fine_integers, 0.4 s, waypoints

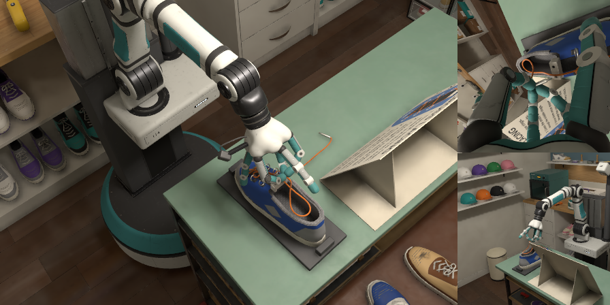R 676 4 181, 54 1 -84, -22 97 -13, 2, tips 0 -8 133, 101 -33 138, 7 9 134, -6 5 133, -101 -33 138. Base. Camera 1087 -420 1114, -48 33 -81, 66 75 -8
67561,408,18107,-3340,25575,-882,201,0,-812,13343,10145,-3320,13828,673,883,13444,-558,544,13294,-10140,-3323,13785,0,0,0

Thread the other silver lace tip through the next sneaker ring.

66213,135,17079,-4098,24170,-448,0,0,-417,13038,10094,-3304,13860,368,482,13138,-337,419,13181,-10073,-3309,13797,-3,13,0
